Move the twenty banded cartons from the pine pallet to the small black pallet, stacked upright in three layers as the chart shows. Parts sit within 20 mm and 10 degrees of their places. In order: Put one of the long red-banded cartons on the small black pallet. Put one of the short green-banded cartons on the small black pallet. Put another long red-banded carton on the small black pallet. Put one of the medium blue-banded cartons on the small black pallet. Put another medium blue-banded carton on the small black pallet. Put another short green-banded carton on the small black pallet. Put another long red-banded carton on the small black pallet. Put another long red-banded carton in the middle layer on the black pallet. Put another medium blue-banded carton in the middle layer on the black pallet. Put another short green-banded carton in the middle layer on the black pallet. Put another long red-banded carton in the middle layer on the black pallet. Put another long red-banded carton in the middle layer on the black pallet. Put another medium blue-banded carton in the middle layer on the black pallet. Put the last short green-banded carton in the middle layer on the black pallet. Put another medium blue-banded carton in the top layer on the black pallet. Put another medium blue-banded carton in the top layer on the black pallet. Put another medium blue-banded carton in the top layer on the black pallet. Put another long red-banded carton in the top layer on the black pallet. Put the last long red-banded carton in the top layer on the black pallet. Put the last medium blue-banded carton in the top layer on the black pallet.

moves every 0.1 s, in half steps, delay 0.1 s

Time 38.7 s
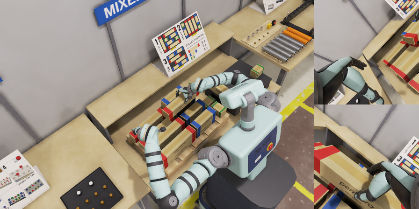C553 R512839516484598486431499572051t513508605i519572606m503573605e601822539 L455794419500600500567500426081t513510603i518411604m503410605e486783337

R595500560501502498500e604508524
R598500559
R598500559
R599500557
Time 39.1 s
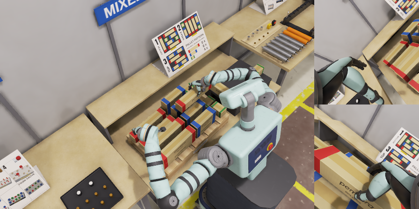C553 R536840530484598486432499573051t513508605i519572606m503573605e626823542 L455794419500600500567500426081t513510603i518411604m503410605e486784337

R600500556e617492488
R601500554499502497500e614486480
R601500549e616478472
R601500549500502500500e612474462
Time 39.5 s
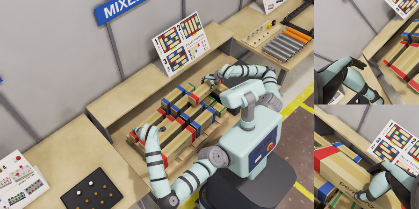C553 R555841540484598486432500574051t513508605i519572606m503573605e652820537 L455794419500600500567500426081t513510603i518411604m503410605e486783337

R602500550e608470453
R601500548501502498500e599474448
R602500546e583492445
R603500544e568516442
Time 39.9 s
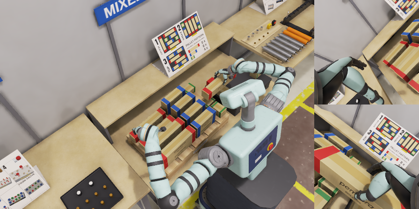C553 R577842551484598486433499574051t513508605i519572606m503573605e674816525 L455794419500600500567500426081t513510603i518411604m503410605e486784337

R604500542501502498500e558534441
R605500540
R605500540
R606500539
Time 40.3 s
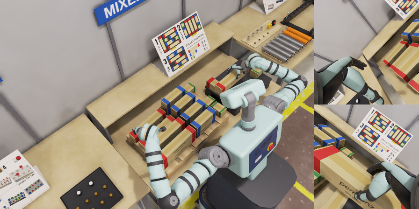C553 R600842560483598486434499575051t513508605i519572606m503573605e685824512 L455794419500600500567500426081t513510603i518411604m503410605e486783337

R607500537501502498500
R608500535e518524464
R608502533
R605510531
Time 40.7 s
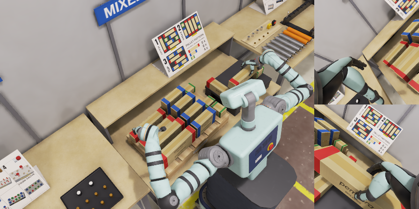C553 R627844568483598487434499575051t513508605i519572606m503573605e689830503 L455794419500600500567500426081t513510603i518411604m503410605e486783337

R600522527498502499500
R582536520
R560546514501502498500
R534546508t505543485i498471493m501483496e490534488
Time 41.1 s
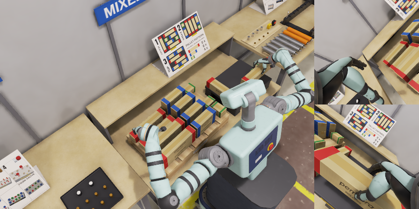C553 R643851572483598486435499576051t512508605i519572606m503573605e690835498 L455794419500600500567500426081t513510603i518411604m503410605e486783337

R514536503
R504516500
hold
R500494496
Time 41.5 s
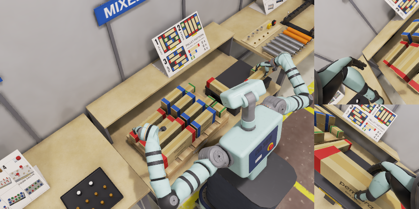C553 R646858573484598487435500576051t513508605i518572605m503572605e689838497 L455794420500600500567500426081t513510603i518411604m503410605e486783337

hold
R501496498
R501508498500498500500
R500524496498496499500
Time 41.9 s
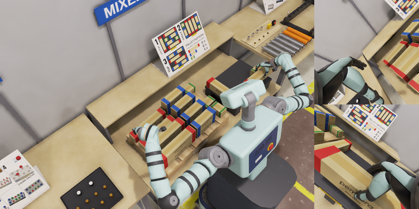C553 R646858573484598487435500576051t513508605i518572605m503572605e689839497 L455794419500600500567500426081t513510603i518411604m503410605e486783337

R500544496
R499560497
R499564497
R501558498e477540489
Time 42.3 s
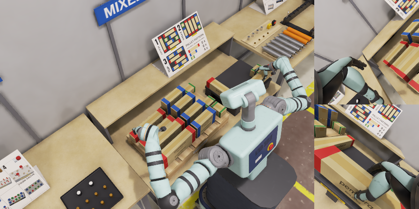C553 R646873573484598485434501575051t513508605i517572605m503572605e685846494 L455794419500600500567500426081t513510603i518411604m503410605e486783337

R501542498
R499526497
R500508496
hold
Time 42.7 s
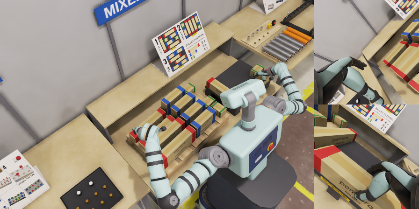C553 R646880573484598485434501575051t514508605i517572605m503572605e682850493 L455794419500600500567500426081t513510603i518411604m503410605e486783337

R501496498
hold
R501498498t501534492i499478497m501487498
Rt500512499i500492500m500496500
R501496498t500499500i500501500m500501500
Rt500499500i500501500m500501500
R501494498t500499500i500502500m500502500
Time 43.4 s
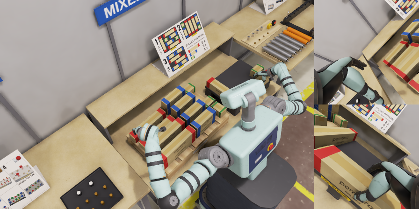C553 R646880573485598485434501575055t513506605i518574605m503574605e682850493 L455794419500600500567500426081t513510603i518411604m503410605e486783337

R501492498t500499500i500502500m500502500
R501490498t500495499i500505500m500506500
R501482498t500489499i500510500m500510500
R499472497i500510500m500511500
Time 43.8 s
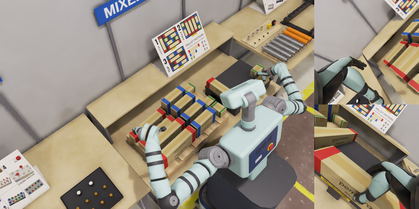C553 R646878573485598486434501575066t513501604i518580605m503580605e683849494 L455794419500600500567500426081t513510603i518411604m503410605e486783337

R483452494t500494500i500506500m500506500
R462436490i500499500m500501500
R437438483t499501501i500496500m500497500e506478519
R418446477501500498500e497484523
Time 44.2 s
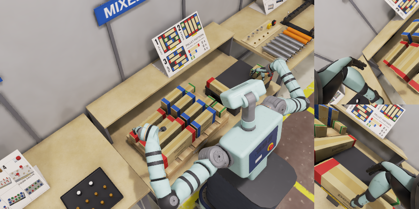C553 R638866571485598486434501575076t513495604i518583606m503585605e686844496 L455794419500600500567500426081t513510603i518411604m503410605e486783338

R407454477
R403460475503498499500
R403464475503498499500
R401466476503498499500e475482550
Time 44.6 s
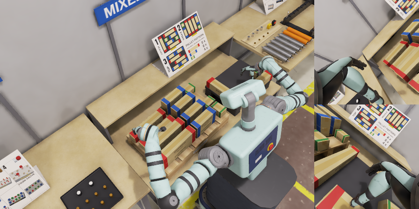C553 R616858567488598487433501574074t512496605i518582605m503583605e684839504 L455794419500600500567500426081t513510603i518411604m503410605e486783337

R401468474503498499500e466482555
R401470474504500500500e463474558
R399472475505500498500e456468563
R399474475504498497500e443470566
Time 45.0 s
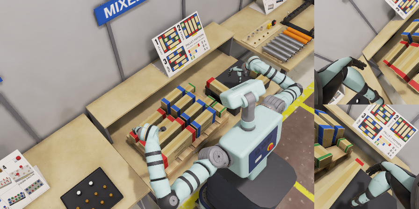C553 R594852562490599490433501574074t512496605i518582605m503583605e676833518 L455794419500600500567500426081t513510603i518411604m503410605e486783338

R399474475503498499500e433474563
R399478475504498500500e422482560
R397482474505498498500e410494556
R397484474505498498500e398502550
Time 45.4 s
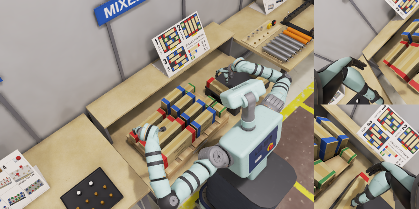C553 R568848556494600493432501573074t512496605i518582605m503583605e660828531 L455794419500600500567500426081t513510603i518411604m503410605e486783337

R396484476505498498500e391508540
R396488476e385510530
R395490473503500499500e383510521
R396494471505498498500e383508512
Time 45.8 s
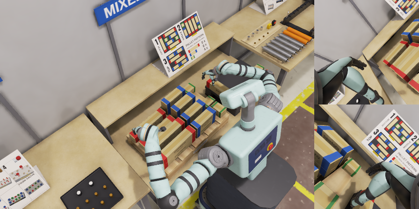C553 R548846552496600495432501573074t512496605i518582605m503583605e635829539 L455794419500600500567500426081t513510603i518411604m503410605e486783337

R395496473505498498500e384506501
R395498473505498498500e386506491
R395500473
R397504474503498499500
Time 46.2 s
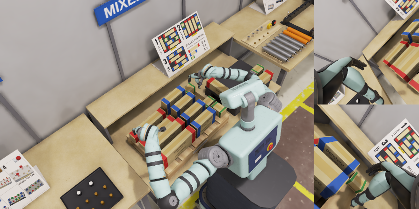C553 R524847547499600498431501572074t512496605i518582605m503583605e611830539 L455794419500600500567500426081t513510603i518411604m503410605e486783337

R397508474504498497500
R400512473504500500500
R409516476504500502500
R423522480
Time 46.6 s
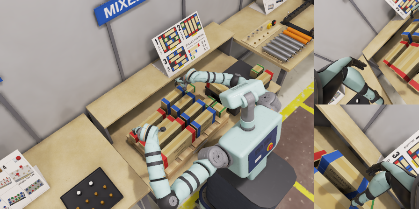C553 R500851542501600499431501572074t512496605i518582605m503583605e590828532 L454794419500600500567500426081t513510603i518411604m503410605e486783337

R447524485
R473524491
R490514497
hold
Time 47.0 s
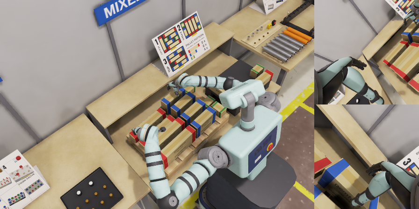C553 R494855541500600500431500572074t512496605i518582605m503583605e583828528 L455794419500600500567500426081t513510603i518411604m503410605e486783337

hold
hold
R503506499
R504516497
R505528498
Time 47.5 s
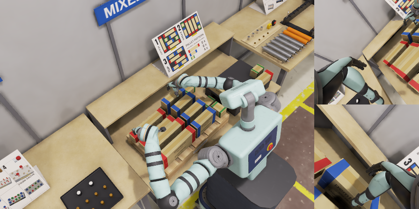C553 R494857541500600500431500572074t512496605i518582605m503583605e584830528 L455794419500600500567500426081t513510603i518411604m503410605e486783337

R504536500
R503530499
R503520499
R503508499
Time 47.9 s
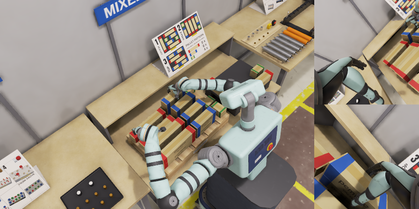C553 R494864541500600500431500572074t512496605i518582605m503583605e585833527 L455794419500600500567500426081t513510603i518411604m503410605e486783337

hold
hold
Rt500501500i500497500m500497500
Rt500507500i500491500m500492500
Rt500510500i500488500m500488500
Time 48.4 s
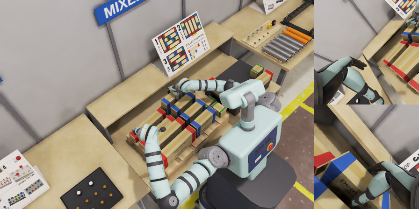C553 R494864541500600500431500572071t512497605i518580605m503581605e585833527 L455794419500600500567500426081t513510603i518411604m503410605e486783337

Rt500510500i500488500m500488500
Rt500509499i500501500m500488500
Rt500504500i500496500m500499500
Rt501522499i500485499m500495499
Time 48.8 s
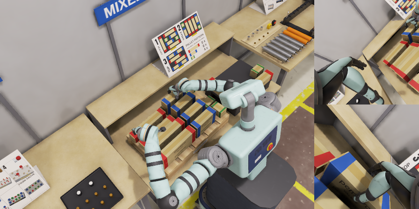C553 R494864541500600500431500572054t513504605i518572605m503572606e585833527 L455794419500600500567500426081t513510603i518411604m503410605e486783337

Rt503537493i499474496m500489497
R503494499t503542489i499472494m500485496
R502480501t504543487i499471493m500484496
R504460502m501484496
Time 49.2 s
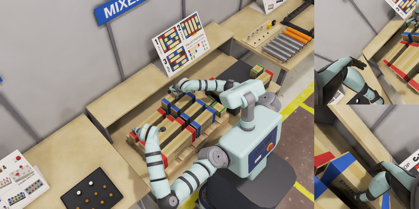C553 R494862541500600500431500572050t513507605i517570605m503571605e585833527 L454794419500600500567500426081t513510603i518411604m503410605e486783337

R509430500
R515406501t503542487
R534400508
R556410517
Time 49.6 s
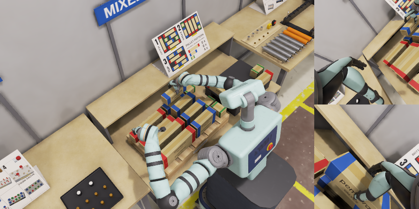C553 R498846541500600500431499572050t513507605i517570605m504571605e585826530 L455794419500600500567500426081t513510603i518411604m503410605e486783337

R582436524
R600464531e577494542
R607490532
R608504533499502497500
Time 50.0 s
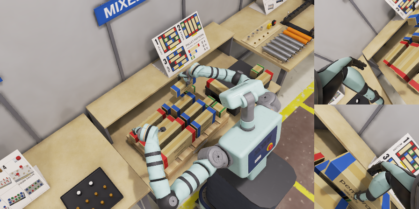C553 R520838548499600500431499572050t513507605i517570605m504571605e602825538 L455794419500600500567500426081t513510603i518411604m503410605e486784337

R608510533
R609510531499502497500
R609510531
R609512531499502497500e606508497
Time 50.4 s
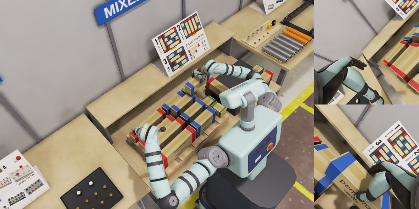C553 R541841554500600500431499573050t513507605i517570605m504571605e626827541 L455794419500600500567500426081t513510603i518411604m503410605e486784337

R608512533e605506487
R608512533500502500500e608500480
R608512533500504500500e606496474
R609512531e601494467
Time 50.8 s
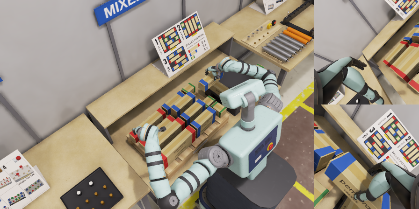C553 R565844561499600500433499574050t513507605i517570605m504571605e650827536 L455794419500600500567500426081t513510603i518411604m503410605e486783337

R608510531499502497500e595492460
R607510532e586496456
R607512532e576506450
R609512531501502498500e567514446
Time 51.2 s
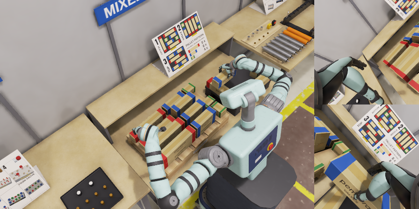C553 R588847567499600500433500574050t513507605i517570605m504571605e670828525 L455794419500600500567500426081t513510603i518411604m503410605e486783337

R608512531e555520447
R605516531t502542487e545526449
R595522529499502497500e534528454
R582526524
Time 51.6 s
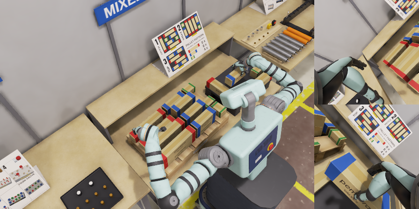C553 R611852574499600500434500575050t512507605i517570605m504571605e680834513 L455794419500600500567500426081t513510603i518411604m503410605e486783337

R557528515501502498500
R532526507
R514516503
hold
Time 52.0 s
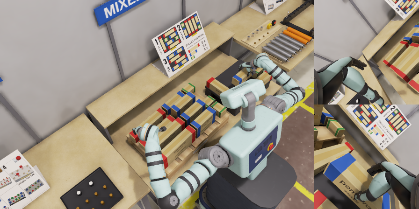C553 R619858576500600500434500576050t512507605i517570605m504571605e681838508 L455794419500600500567500426081t513510603i518411604m503410605e486783337

hold
hold
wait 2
R500494496
R498494495
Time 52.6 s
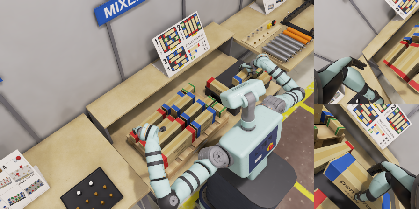C553 R619858576500600500435500576050t512507605i517570605m504571605e682838508 L455794419500600500567500426081t513510603i518411604m503410605e486783337

hold
hold
hold
R501508498499500502500
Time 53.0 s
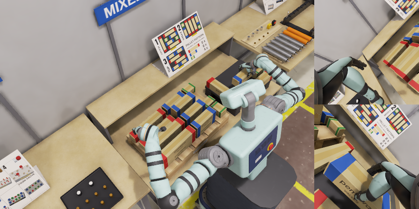C553 R619858576500600500435500576050t512507605i517570605m504571605e682838508 L455794419500600500567500426081t513510603i518411604m503410605e486783337

R500526500
R500546500499502502500
R501560498e485544481
R501566498e481546480
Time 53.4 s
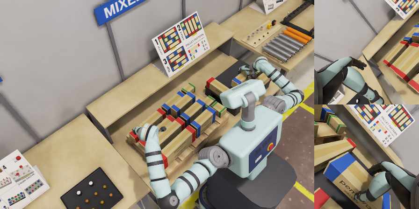C553 R619868576499600499435500576050t512507605i517570605m504571605e679845505 L455794419500600500567500426081t513510603i518411604m503410605e486783337

R501560498e483538480
R501544498
R499526497
R499510497
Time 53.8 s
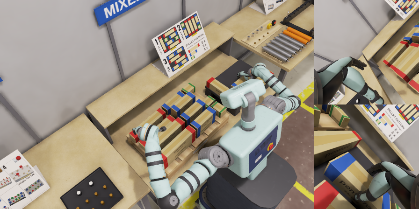C553 R619880576499600499435500576050t512507605i517570605m504571605e677851502 L455794419500600500567500426081t513510603i518411604m503410605e486783337

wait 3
Rt502522497i500485498m500492499
Rt500501500i500500501m500499500
R501494498t500499500i500501500m500501500
Rt500499500i500502500m500502500
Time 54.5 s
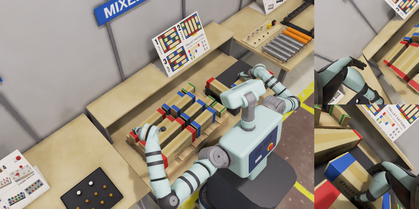C553 R618880576499600499435500576053t512505605i517572606m504572605e677851502 L455794419500600500567500426081t513510603i518411604m503410605e486783337

R503492499t500499500i500501500m500502500
R503488499t500499500i500502500m500502500
R501482498t501492499i500508500m500508500
R497472496t501494500i500509500
